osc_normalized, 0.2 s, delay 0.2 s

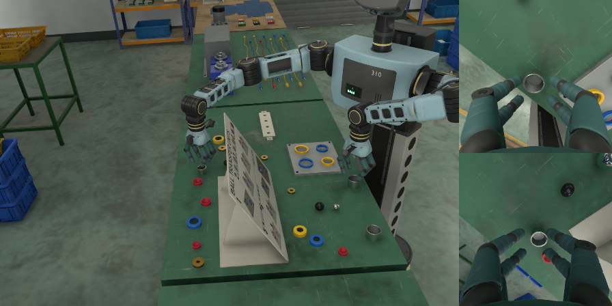R 598 -351 57, 0 -1 -100, -21 98 0, 31, tips 19 -24 131, 19 24 131, -19 23 131, -19 -23 131. L 287 94 60, 0 0 -100, 6 -100 0, 39, tips 19 28 131, 19 -28 131, -19 -28 131, -19 27 131. Base. Camera 1293 653 889, -53 -64 -56, -74 67 -6

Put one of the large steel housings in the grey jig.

[0.000, 0.000, 0.000, 0.000, 0.000, 0.000, 0.44, 0.000, 0.000, 0.000, 0.000, 0.000, 0.000, 0.000, 0.000, 0.000, 0.000, 0.000, 0.000, -0.004, 0.005, 0.004, 0.000, 0.000, 0.000, 0.29, 0.000, 0.000, 0.000, 0.000, 0.000, 0.000, 0.000, 0.000, 0.000, 0.000, 0.000, 0.000, 0.000, 0.000, 0.000]
